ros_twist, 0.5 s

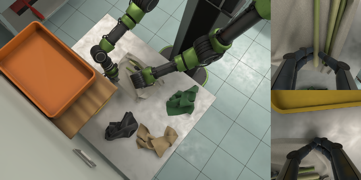R 472 -198 842, 0 -3 -100, 0 -100 3, 0, tips 0 -6 145, 12 3 146, -12 4 147. L 352 -32 840, -7 0 -100, -100 -4 7, 10, tips 0 14 145, 12 -14 146, -12 -13 147. Base. Camera 729 210 2141, -21 -19 -96, -66 75 0

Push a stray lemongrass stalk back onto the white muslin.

right_twist: {linear: {x: 0.000, y: 0.000, z: 0.000}, angular: {x: 0.00, y: 0.00, z: 0.00}}
right_gripper: {position: 0.000}
right_thumb: {thumb_x: 0.000, thumb_y: 0.000, thumb_z: 0.000}
right_index: {index_x: 0.000, index_y: 0.000, index_z: 0.000}
right_middle: {middle_x: 0.000, middle_y: 0.000, middle_z: 0.000}
left_twist: {linear: {x: -0.009, y: 0.000, z: 0.035}, angular: {x: 0.00, y: 0.00, z: -0.13}}
left_gripper: {position: 0.000}
left_thumb: {thumb_x: 0.000, thumb_y: 0.000, thumb_z: 0.000}
left_index: {index_x: 0.000, index_y: 0.000, index_z: 0.000}
left_middle: {middle_x: 0.000, middle_y: 0.000, middle_z: 0.000}
cmd_vel: {linear: {x: 0.000, y: 0.000}, angular: {z: 0.000}}
